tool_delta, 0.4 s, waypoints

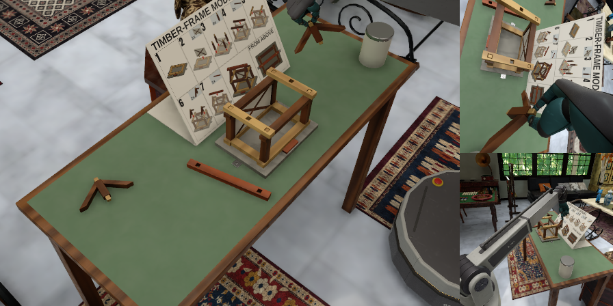R 235 903 1223, 46 81 37, -84 53 -11, 0, tips 16 38 122, 16 61 122, 7 33 73, -8 29 66, -17 31 59. Base. Camera 1188, 0 78 63, 100 0 0

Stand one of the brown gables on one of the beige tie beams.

R529513474497506535500t501511495i502488497m500500497r500500497l500500499 B500500500
